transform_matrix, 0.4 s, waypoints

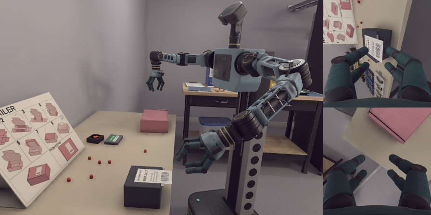R 444 -297 202, 0 0 -100, 93 38 0, 46, tips 18 -31 131, 19 31 131, -19 31 131, -19 -31 131. L 518 577 125, 77 -23 -60, -58 17 -80, 34, tips 19 25 131, 19 -25 131, -19 -25 131, -19 25 131. Base. Camera 736 1171 464, -22 -94 -25, -98 22 3
right matrix: -0.378 0.926 0.000 0.444 0.926 0.378 0.000 -0.297 0.000 0.000 -1.000 0.202; gripper: 0.046; thumb: 0.018 -0.031 0.131; index: 0.019 0.031 0.131; middle: -0.019 0.031 0.131; ring: -0.019 -0.031 0.131
left matrix: -0.281 -0.577 0.767 0.518 -0.960 0.167 -0.226 0.577 0.002 -0.799 -0.601 0.125; gripper: 0.034; thumb: 0.019 0.025 0.131; index: 0.019 -0.025 0.131; middle: -0.019 -0.025 0.131; ring: -0.019 0.025 0.131
base: 0.000 0.000 0.000

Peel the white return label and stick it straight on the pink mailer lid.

right matrix: -0.378 0.926 0.000 0.444 0.926 0.378 0.001 -0.297 0.001 0.000 -1.000 0.202; index: 0.019 0.031 0.132
left matrix: -0.290 -0.441 0.850 0.549 -0.957 0.132 -0.258 0.585 0.002 -0.888 -0.460 0.083; gripper: 0.033; index: 0.019 -0.024 0.131; ring: -0.019 0.024 0.130
